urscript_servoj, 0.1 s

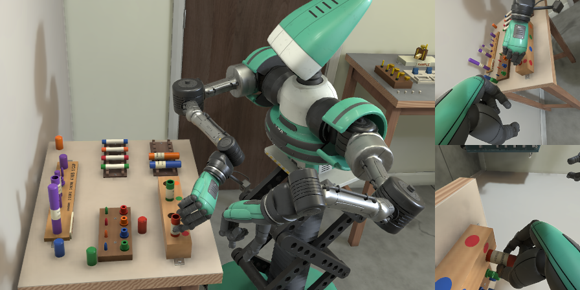R joints 93 1 -88 90 27 -66 10, 551 190 76, 75 -22 -62, 30 96 2, 8, tips 16 31 124, 15 64 126, 7 44 66, -10 42 59, -22 41 53. L joints 95 68 -57 69 112 -97 -72, 526 422 187, 18 3 -98, -23 97 -1, 14, tips 15 -26 125, 15 -67 126, 6 -43 74, -10 -40 66, -22 -39 59. Torso joints 220. Base. Camera 956 1001 843, -45 -73 -51, -88 47 9
servoj([1.6235, 0.0178, -1.5423, 1.5671, 0.4732, -1.1538, 0.1801]) # right
rq_move(234) # right
set_thumb([0.016, 0.031, 0.124]) # right
set_index([0.015, 0.064, 0.126]) # right
set_middle([0.007, 0.044, 0.066]) # right
set_ring([-0.010, 0.042, 0.059]) # right
set_little([-0.022, 0.041, 0.053]) # right
servoj([1.6566, 1.1849, -0.9935, 1.2124, 1.9611, -1.6914, -1.2498]) # left
rq_move(217) # left
set_thumb([0.015, -0.026, 0.125]) # left
set_index([0.015, -0.067, 0.126]) # left
set_middle([0.006, -0.043, 0.074]) # left
set_ring([-0.010, -0.040, 0.066]) # left
set_little([-0.022, -0.039, 0.059]) # left
set_torso([0.220])
set_base([0.000, 0.000, 0.0000])

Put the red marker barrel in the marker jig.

servoj([1.6270, 0.0193, -1.5386, 1.5697, 0.4773, -1.1566, 0.1776]) # right
rq_move(231) # right
set_thumb([0.016, 0.030, 0.124]) # right
set_index([0.015, 0.065, 0.126]) # right
set_middle([0.007, 0.044, 0.065]) # right
set_little([-0.021, 0.041, 0.053]) # right
rq_move(218) # left
set_thumb([0.014, -0.026, 0.124]) # left
set_middle([0.006, -0.044, 0.075]) # left
set_little([-0.021, -0.039, 0.059]) # left
set_base([0.000, 0.000, -0.0001])
